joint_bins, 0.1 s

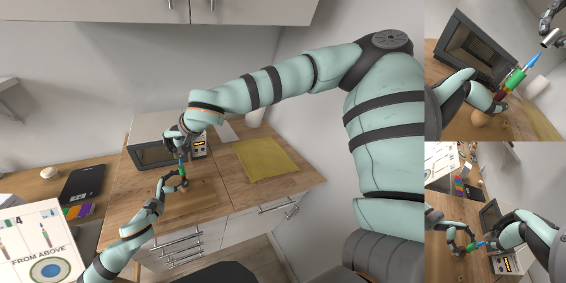R joints 117 57 -97 121 -117 52 -134, 433 -21 363, 3 2 -100, 76 65 3, 11, tips 12 27 105, 19 53 104, 4 50 101. L joints 16 25 -43 115 -10 -27 137, 439 -24 225, 26 -96 -7, -97 -26 0, 33, tips 13 -16 105, 17 -62 106, 4 -62 106. Torso joints 297. Base. Camera 114 -26 674, 71 -24 -66, -30 -95 2

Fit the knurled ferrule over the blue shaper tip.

128 128 128 128 128 128 128 0 128 128 128 128 128 128 128 128 128 128 128 128 128 128 128 128 92 128 123 128 128 130 128 128 131 128 128 128 128 128
